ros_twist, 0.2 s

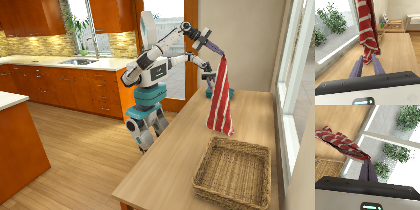R 627 -14 1327, 74 35 -57, 44 39 81, 2. L 512 196 1025, 57 -73 -38, -78 -62 0, 33. Base. Camera 1033 -1164 1558, -57 71 -42, 80 59 -8

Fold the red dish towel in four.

right_twist: {linear: {x: 0.000, y: 0.000, z: 0.000}, angular: {x: 0.00, y: 0.00, z: 0.00}}
right_gripper: {position: 0.000}
left_twist: {linear: {x: 0.000, y: 0.000, z: 0.000}, angular: {x: 0.00, y: 0.00, z: 0.00}}
left_gripper: {position: 0.033}
cmd_vel: {linear: {x: 0.000, y: 0.000}, angular: {z: 0.00}}
